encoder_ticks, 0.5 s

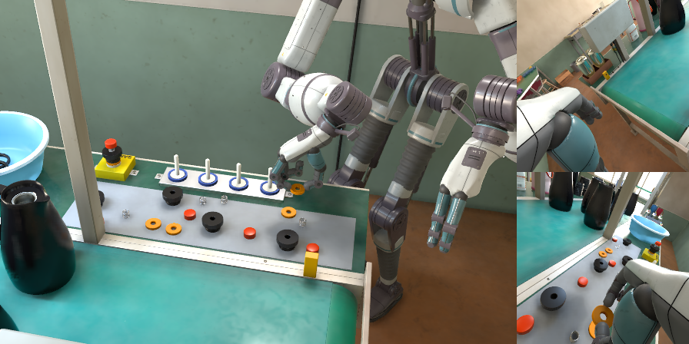R joints 44 6 -62 110 -13 -115 96, 542 126 92, 9 13 -99, 77 -63 -1, 15, tips 24 32 134, 26 82 135, 9 54 81. L joints 14 39 27 128 35 -96 21, 517 521 250, 0 0 -100, -94 -34 0, 119, tips 21 14 152, 30 -130 154, 6 -130 154. Torso joints 513. Base. Camera 1368 933 992, -53 -61 -59, -77 64 3
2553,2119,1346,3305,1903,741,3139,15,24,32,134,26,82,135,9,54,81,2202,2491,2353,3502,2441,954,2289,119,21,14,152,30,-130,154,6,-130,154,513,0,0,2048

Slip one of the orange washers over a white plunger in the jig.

2485,2247,1437,3457,1931,779,3022,0,24,37,131,27,76,133,9,56,79,2202,2492,2355,3502,2442,955,2288,119,21,13,152,30,-130,154,6,-130,154,513,0,0,2048
